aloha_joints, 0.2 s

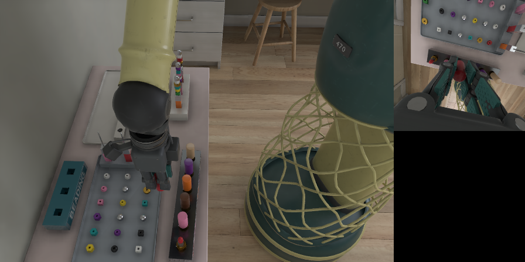R joints 130 -2 38 100 -40 -44 83, 683 111 213, -1 -1 -100, -42 -91 1, 19. Torso joints 672. Camera 716 446 796, -20 -57 -79, -94 34 0
[2.272, -0.043, 0.655, 1.742, -0.693, -0.774, 1.457, 0.17, 0.672]

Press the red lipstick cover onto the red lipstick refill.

[2.245, -0.117, 0.686, 1.681, -0.670, -0.782, 1.490, 0.00, 0.672]
